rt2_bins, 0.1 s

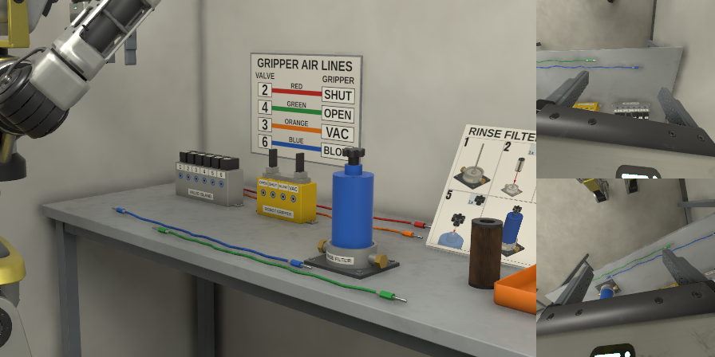R 278 24 425, 0 0 -100, 0 100 0, 110. L 330 402 425, 0 0 -100, 0 100 0, 110. Base. Camera -241 -1463 475, 49 85 -18, 87 -50 0

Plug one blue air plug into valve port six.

0 128 128 128 128 128 128 0 127 128 128 128 128 128 0 142 129 139
